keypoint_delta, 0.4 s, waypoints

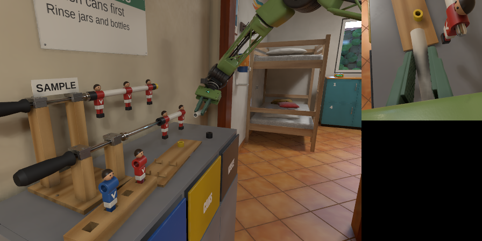R 76 205 954, -45 68 -58, -88 -22 43, 20. Camera 1220, 0 24 97, 100 1 0

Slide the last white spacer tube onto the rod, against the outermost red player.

R473493549483498509503501501
